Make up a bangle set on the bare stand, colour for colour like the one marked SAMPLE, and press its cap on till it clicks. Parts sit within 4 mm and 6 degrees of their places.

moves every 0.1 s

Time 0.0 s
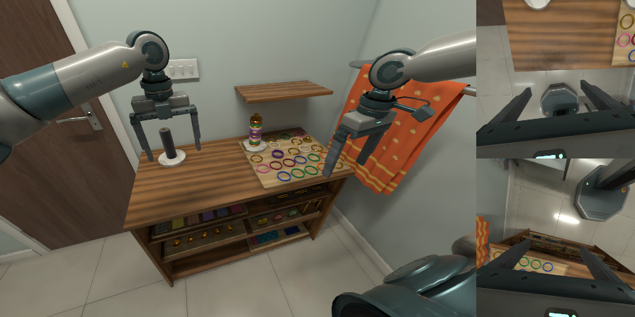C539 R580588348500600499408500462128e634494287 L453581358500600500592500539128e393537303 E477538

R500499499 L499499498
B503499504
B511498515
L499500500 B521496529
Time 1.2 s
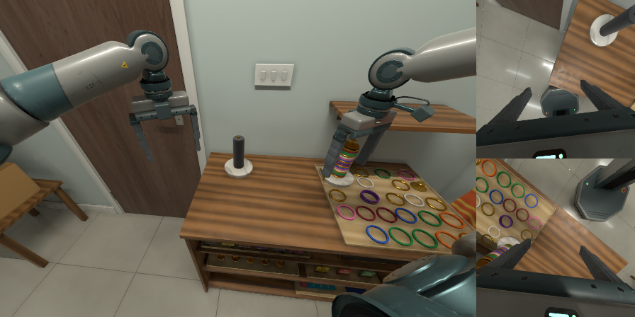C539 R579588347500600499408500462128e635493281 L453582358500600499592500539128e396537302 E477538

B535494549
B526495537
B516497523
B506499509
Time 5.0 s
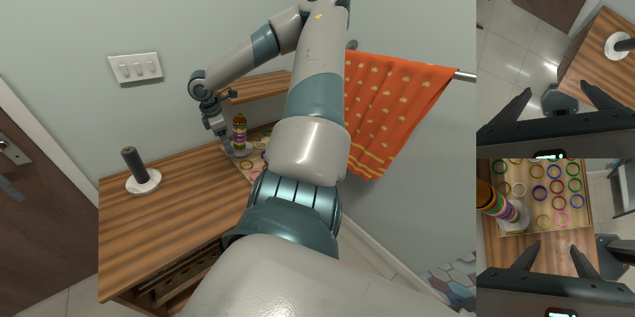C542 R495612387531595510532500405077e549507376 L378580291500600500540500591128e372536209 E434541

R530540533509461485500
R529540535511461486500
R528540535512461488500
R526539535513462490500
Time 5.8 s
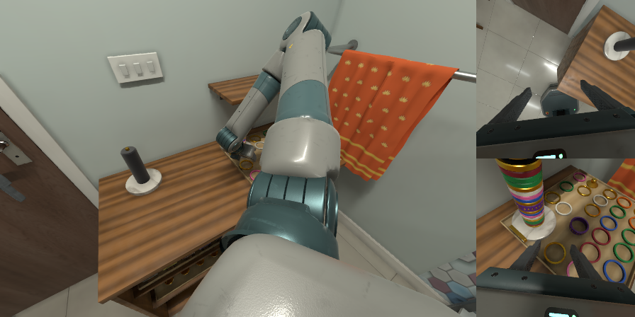C542 R512641409526577558591500459077e545521384 L378580291500600500540500591128e372536209 E434541

hold
hold
hold
hold
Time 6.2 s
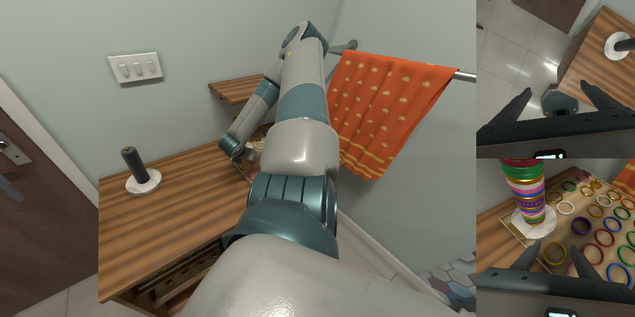C542 R513643410525576559592500461077e546524385 L378580291500600500540500591128e372536209 E434541

hold
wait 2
R501497498
hold
hold
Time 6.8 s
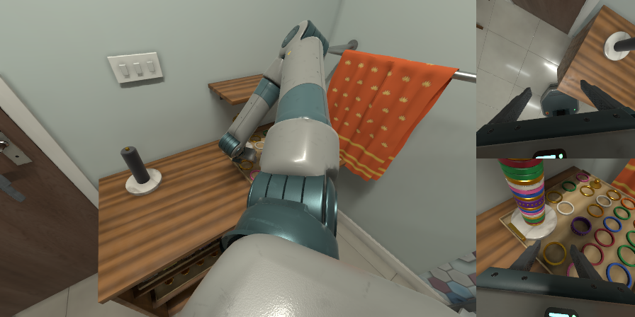C542 R513643410525576559592500461077e545524385 L378580291500600500540500591128e372536209 E434541

R500499499
hold
hold
R501507498
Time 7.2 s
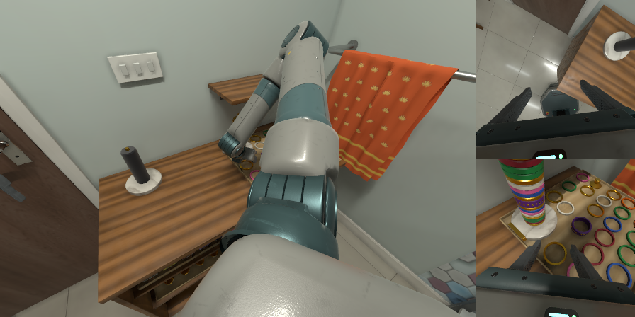C542 R513643410525576559592500461077e545524385 L378580291500600500540500591128e372536209 E434541

R502514497
R502518497
R502515498
R501509499
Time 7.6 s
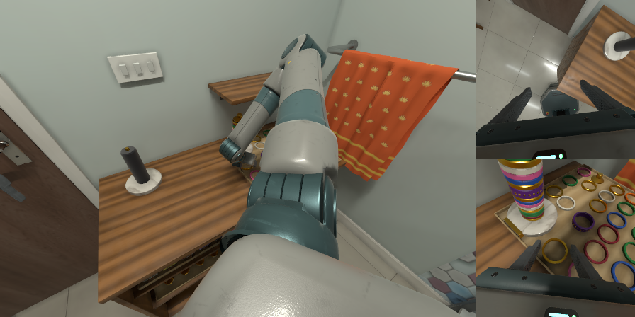C542 R513649409525576559592500461077e547531386 L378580291500600500540500591128e372536209 E434541

hold
hold
R501498498500500500484
hold
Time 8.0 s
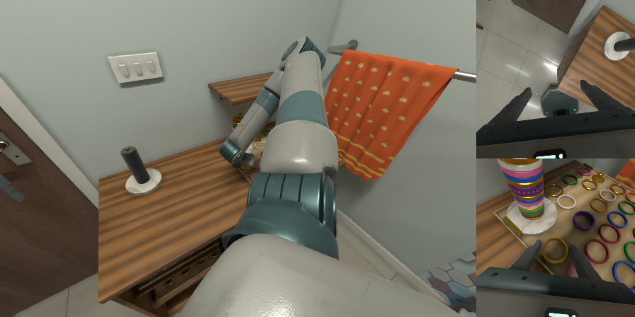C542 R513650409525576559592500461068e547532387 L378580291500600500540500591128e372536209 E434541

hold
hold
R500497499
R498485499500500500492
R493472498500499500500
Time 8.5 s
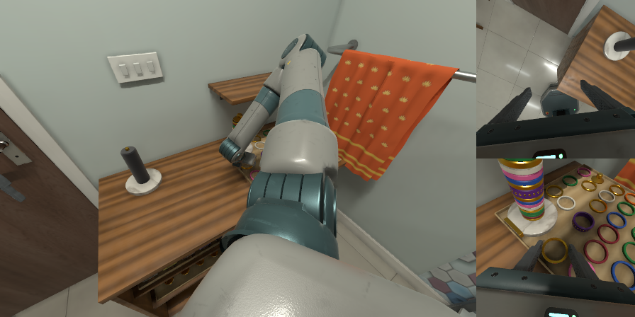C542 R513647409525576559592500461068e547531386 L378580291500600500540500591128e372536209 E434541

R476465496500497500500e487474496
R459467493500494500500e484487500
R446471491500492500500e480499504
R442473490500491500500e473500504
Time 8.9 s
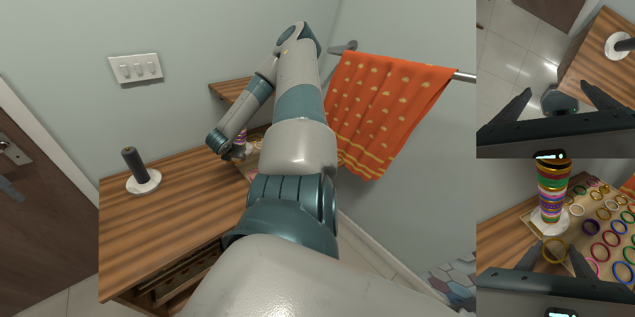C542 R498636407521576561595500468068e542524386 L378580291500600500540500591128e372536209 E434541

R441472490500491500500e466492503
R441471489500491501500e459484499
R441469488500490501500e456477495
R441469487500490501500e457474492
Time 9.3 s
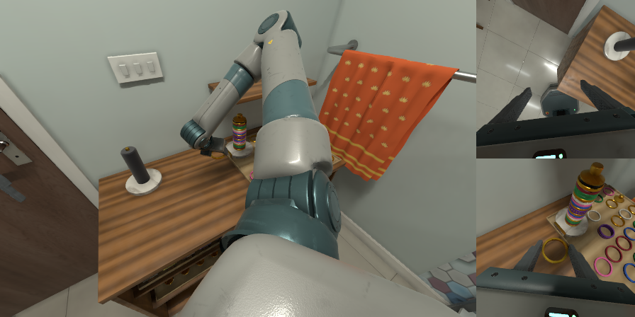C542 R477626404514576563598500479068e528519386 L378580291500600500540500591128e372536209 E434541

R443467486500489501500
R444466486500489501500
R445464485500489501500
R447462484500489500500
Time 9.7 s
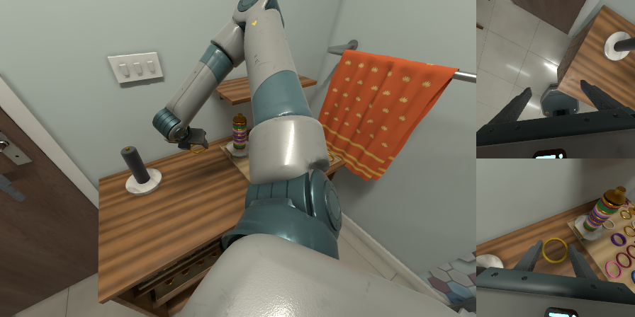C542 R457614399505576564600500492068e515508381 L378580291500600500540500591128e373536209 E434541

R447462483499488500500
R446463483500488500500e475479485
R445466483500488501500e478492492
R443469483500487501500e476498494
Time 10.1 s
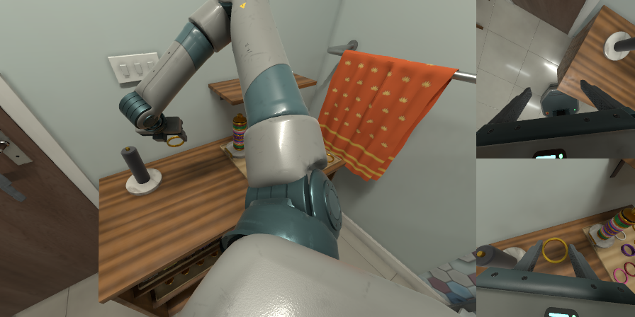C542 R437602394496577564600500506068e505500376 L378580291500600500540500591128e373536210 E434541

R441474483500487500500e475506499
R438477483500487500500e470507497
R437482483500487501500e468513499
R437486484500487501500e465510495
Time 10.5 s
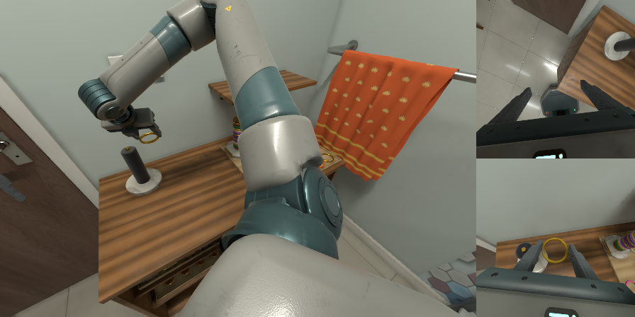C542 R415594388487577563598499522068e496502375 L378580291500600500540500591128e373536210 E434541

R439493484500487501500e463508492
R444500486500488501500e462506489
R460510489501491501500e470509493
R478516494
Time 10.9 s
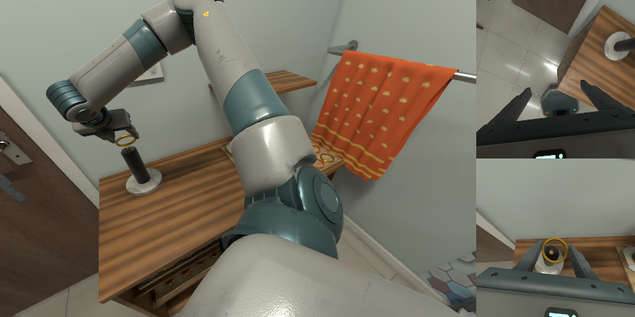C542 R397595384479577560594499534068e483504372 L378580291500600500540500591128e373536210 E434541

R493514497500498501500
R499507499
hold
hold
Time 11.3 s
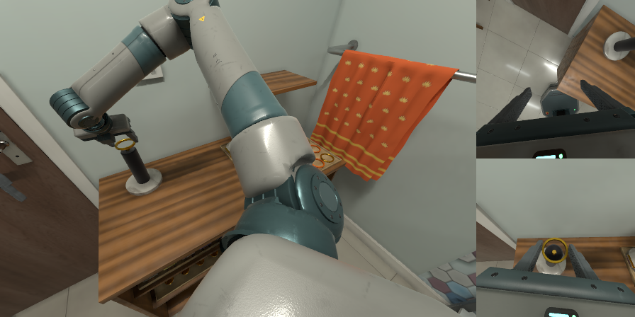C542 R396598384477577560594500535068e481506372 L378580291500600500540500591128e373536210 E434541

hold
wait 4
R501498498
hold
hold
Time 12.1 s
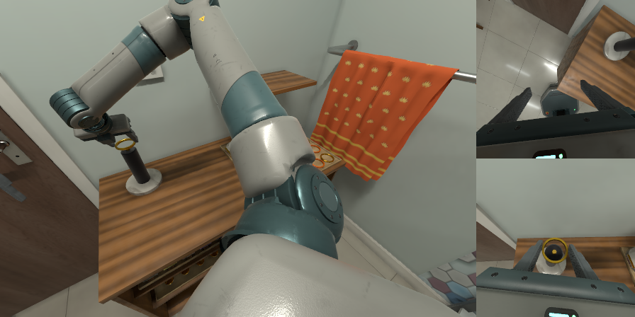C542 R396598384478577560594500535068e481506372 L378580291500600500540500591128e373536210 E434541

hold
R501504498
R501509498
R501513498
R500514498
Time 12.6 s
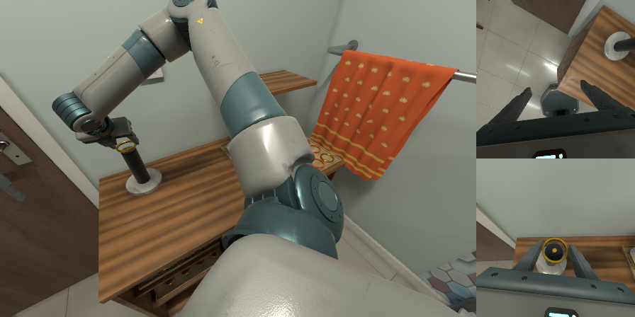C542 R396601384478577560594500535068e480508372 L378580291500600500540500591128e373536210 E434541

R500519498
R501525498
R501538499e483525504
R501552499e479533505
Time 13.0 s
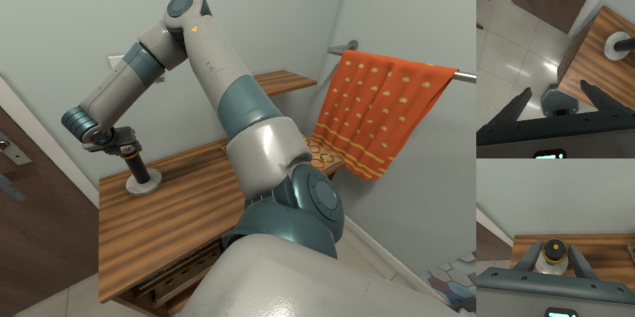C542 R396610384478577560594500535068e476512373 L378580291500600500540500591128e373536210 E434541

R500562499e475540504
R500565499
R501559498e472531495
R502540498e477517492
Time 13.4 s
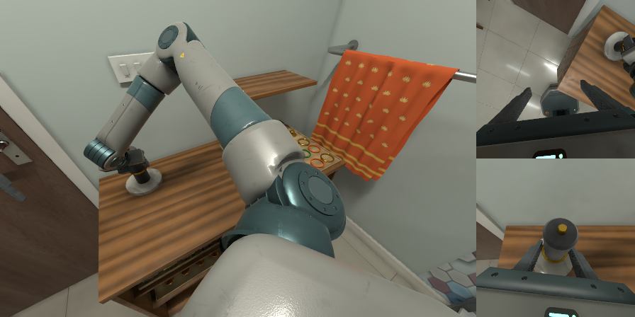C542 R396633384478577560594500535068e468525373 L378580291500600500540500591128e373536210 E434541

R501518498e487506494
Re494503497
hold
hold
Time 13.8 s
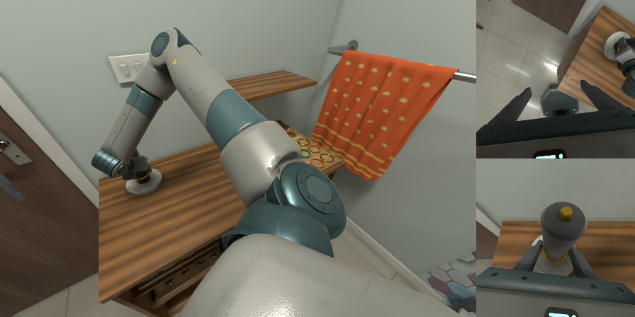C542 R396638384478577560594500535068e465526372 L378580291500600500540500591128e373536210 E434541

hold
R500499499500495500500
R499500498500489500500
R499502499500484500500
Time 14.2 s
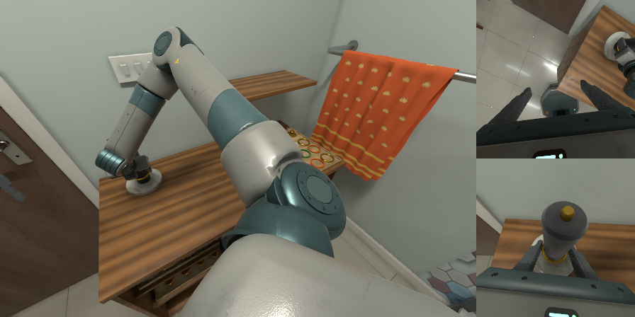C542 R396639383473577558591500542068e466526373 L378580291500600500540500591128e373536210 E434541

R499504499500481501500
R500506498500479501500
R500507498500478501500
R499508497500478500500
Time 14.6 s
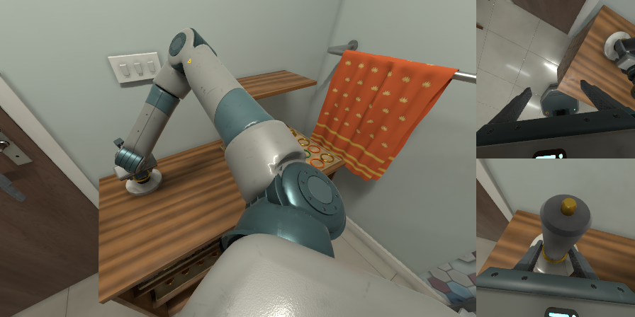C542 R395641383459577549577500564068e473527377 L378580291500600500540500591128e373536210 E434541

R499508498500479500500
R500508498500481500500
R501507497500483500500
R501506498500489500500
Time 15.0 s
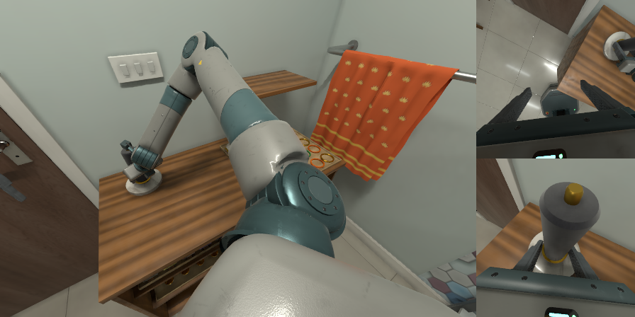C542 R395644383449577539560500580068e480529381 L378580291500600500540500591128e373536209 E434541

R501505498500495500520
R500503499
hold
hold
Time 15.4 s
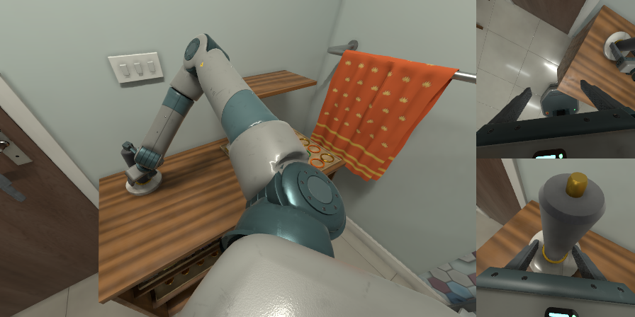C542 R395646383448577537558500581088e481530382 L378580291500600500540500591128e373536209 E434541

hold
hold
R512492491e508500503
R524485483
R538477474
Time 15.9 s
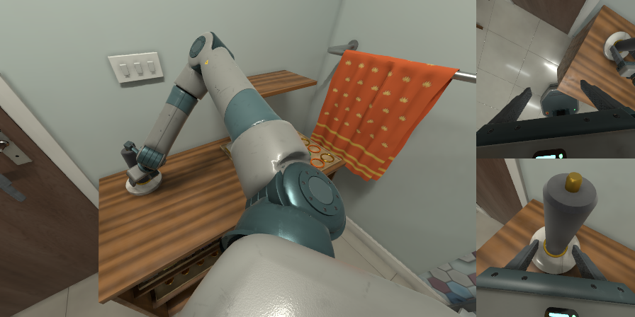C542 R400643379448577537558500581088e485529383 L378580291500600500540500591128e373536209 E434541

R546475472500502500500
R549480483500508500500
R548488499500516500500e521500506
R544496514500521500500e518506507
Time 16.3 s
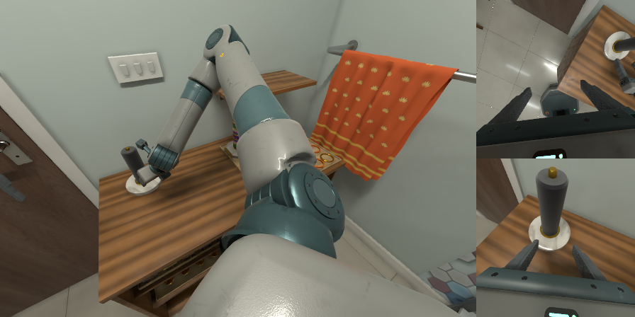C542 R416637375452577543567501574088e495526385 L378580291500600500540500591128e373536210 E434541

R541501522500523499489
R540503525500524499500
R541503525501524499500e504501501
R542503524501524500500e501496499
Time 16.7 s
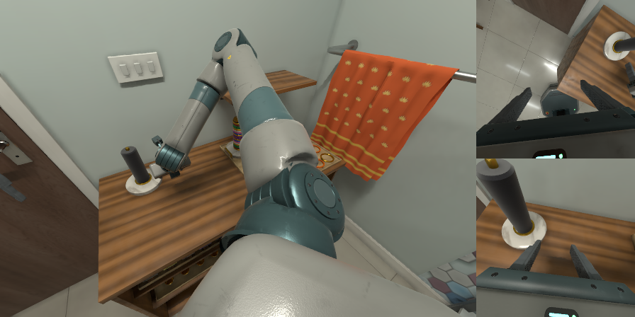C542 R431638384467577555586501551077e500528387 L378580291500600500540500591128e373536209 E434541

R544503523501524500500
R547503522500524500500
R550504521500524499500
R553504520500524499500
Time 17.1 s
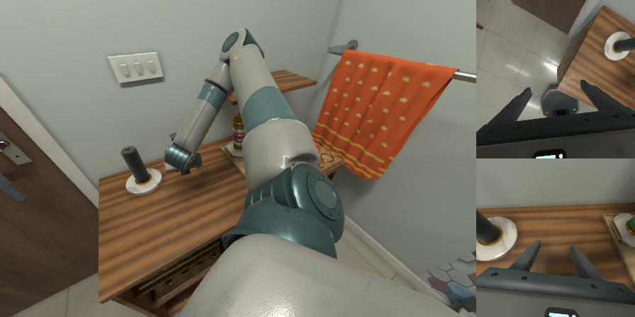C542 R447640392484577562597501524077e505528388 L378580291500600500540500591128e373536210 E434541

R555504518501524499500
R559504516501524499500e531513507
R563504514501524499500
R566504512500524500500
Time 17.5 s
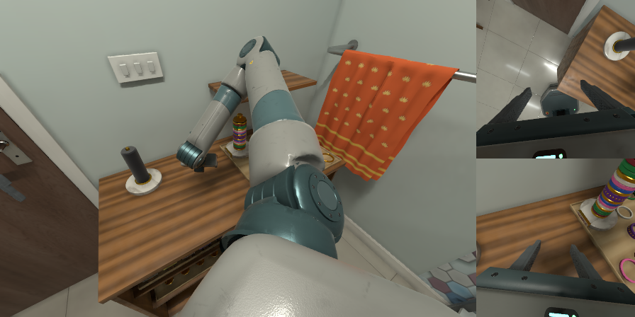C542 R469641398503577564600500495077e517532390 L378580291500600500540500591128e373536209 E434541

R567503511500524500500
R567502509501524500500
R565500507501523499500e555526498
R556498505501520499500
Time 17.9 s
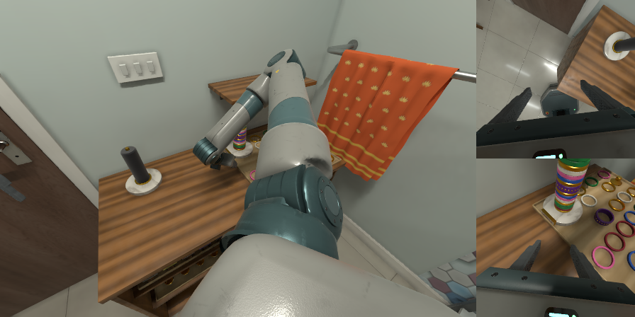C542 R492642401521577560594501467077e537540391 L378580291500600500540500591128e372536209 E434541

R546498503500517499500e543523494
R539498501500515499500e523502495
R543497501501516499500e505474495
R551494502501519499500e498456493
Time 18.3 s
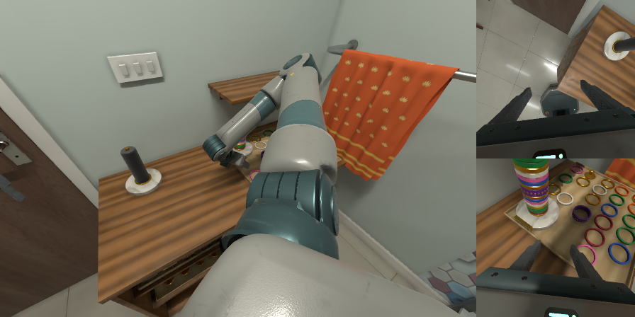C542 R506643401532577555586500449077e549542388 L378580291500600500540500591128e372536209 E434541

R559493501501523499500e500453491
R561492499500524500500
R561492497500524500500
R559492496500524500500
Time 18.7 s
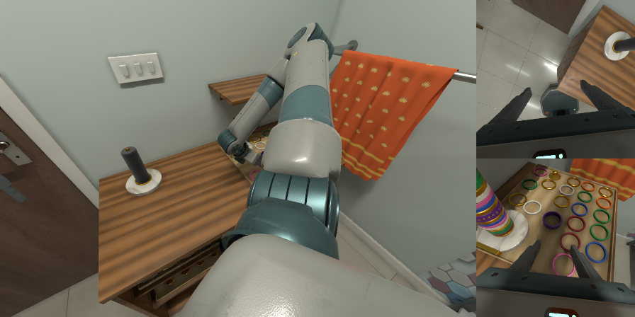C542 R528641401547577544568501427077e549525384 L378580291500600500540500591128e372536209 E434541

R551497496500521499500
R540507496500517499500
R526511497499511499500
R513508498500506500500
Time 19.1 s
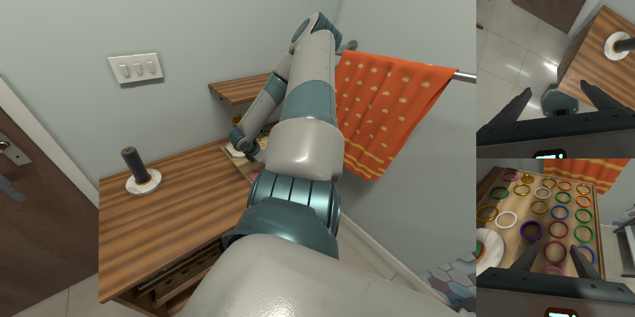C542 R541643401555577534553500415077e551520382 L378580291500600500540500591128e372536209 E434541

R505502499500502500500
hold
hold
R500500499
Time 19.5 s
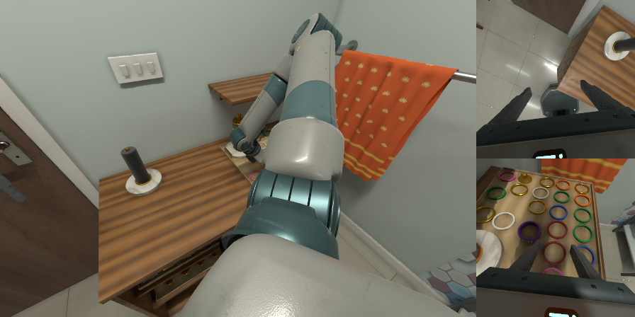C542 R542643401555577533552500414077e551520382 L378580291500600500540500591128e372536209 E434541

R501507499
R501514498
R501517498
R500514499
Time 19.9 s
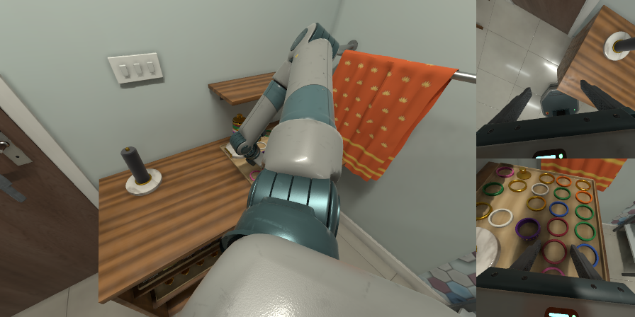C542 R542648400555577533552500414077e552525383 L378580291500600500540500591128e372536209 E434541

R500508499
hold
hold
R501499498500500500484
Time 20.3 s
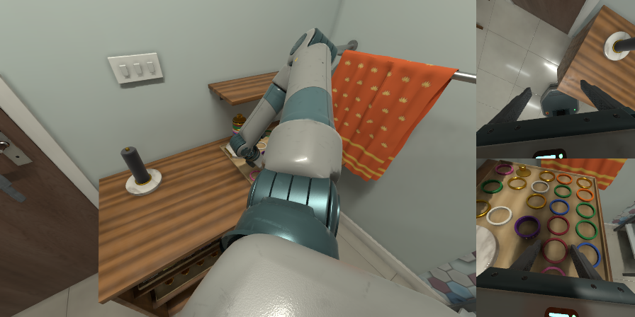C542 R542650400555577533552500415074e552527384 L378580291500600500540500591128e372536209 E434541

hold
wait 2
R500497499500500500495
R499485500500499500500
R494472501500497500500
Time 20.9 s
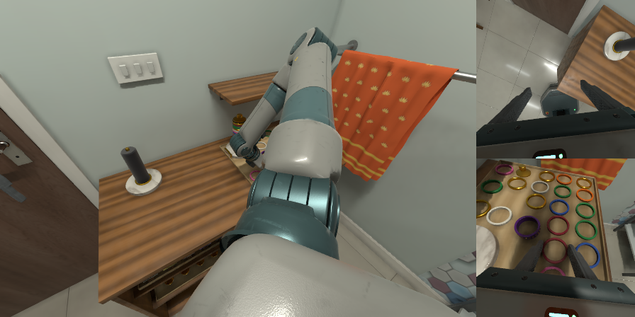C542 R541649400555577533552500415065e552526384 L378580291500600500540500591128e372536209 E434541

R477465503500491500500
R458467505500485500500
R445471507500480500500
R441473508500478500500
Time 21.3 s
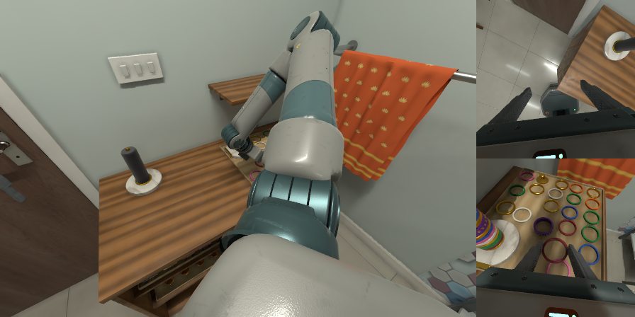C542 R529637403549577541565499424065e549519382 L378580291500600500540500591128e372536210 E434541

R440474507501477501500
R440473505501477501500
R439472504501477501500
R439471503500477500500e478489500
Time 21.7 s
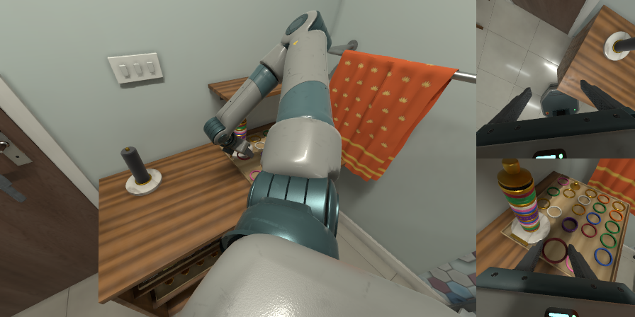C542 R507628405535577554583500445065e545519383 L378580291500600500540500591128e372536209 E434541

R439471502500477500500e478485499
R439470501500477501500e477482496
R440470499500477501500
R440469498500477501500
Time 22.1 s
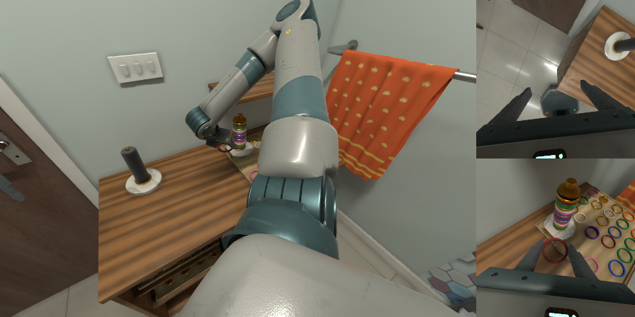C542 R486618406519577561596500470065e537512382 L378580291500600500540500591128e372536209 E434541

R440468496500476501500
R439467494500476501500
R440467492500477501500
R440469491500477501500
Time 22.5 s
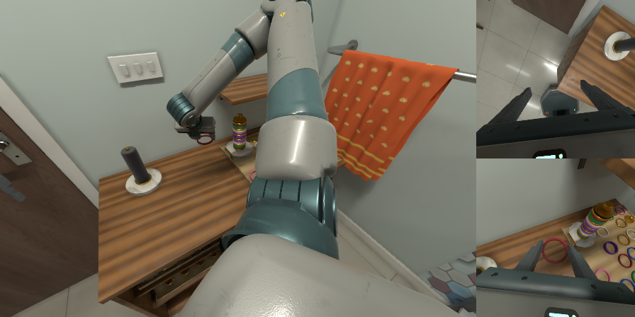C542 R464607405501577564600500499065e529504379 L378580291500600500540500591128e372536209 E434541

R441472489500477501500
R441474487500477501500
R442478485500477501500
R443481484500476501500
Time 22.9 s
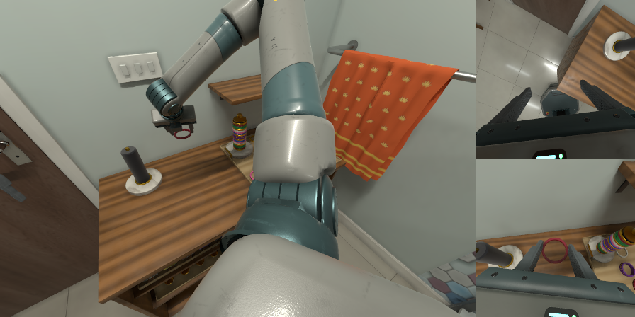C542 R443598401483577562596500526065e522497375 L378580291500600500540500591128e373536210 E434541

R444485482500476500500e481496497
R445488481500476501500
R446492480500477501500
R446494479500477501500
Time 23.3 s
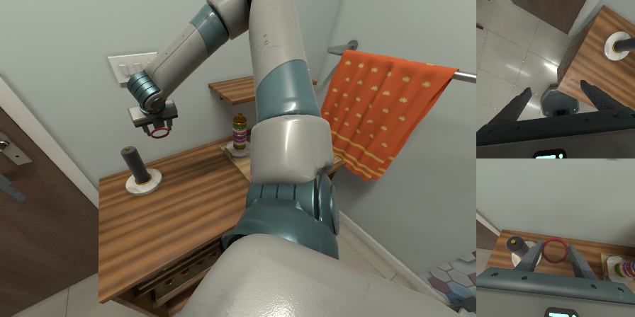C542 R422593395466577554585500553065e516495374 L378580291500600500540500591128e373536210 E434541

R447497477500477501500e474503500
R447500475500477501500e477515507
R450506475500478501500e477520510
R455511478500480501500
